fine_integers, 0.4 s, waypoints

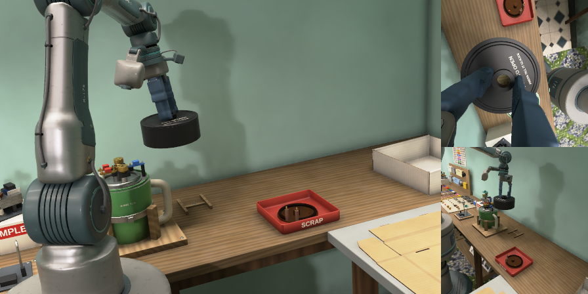R 526 -64 312, -9 -18 -98, -100 5 9, 41. Camera -866 -457 681, 93 17 -31, 15 -98 -10
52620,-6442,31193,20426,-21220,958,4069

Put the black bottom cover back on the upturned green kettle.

43460,4550,32394,18480,-22875,593,3137
